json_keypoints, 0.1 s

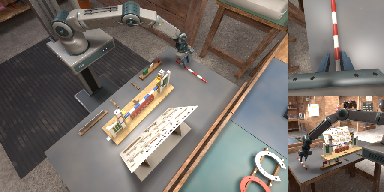R 618 514 819, 39 13 -91, -6 -98 -17, 32. Base. Camera 933 -243 1686, -36 34 -87, 73 69 -3
{"arm": {"points": [571.1, 498.9, 928.9, 619.2, 540.0, 823.6, 615.8, 488.8, 815.0]}, "base": [0.0, 0.0, 0.000]}

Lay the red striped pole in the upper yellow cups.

{"arm": {"points": [574.3, 501.0, 913.0, 622.7, 541.7, 807.7, 618.9, 490.5, 799.1]}, "base": [-0.2, 0.0, 0.000]}
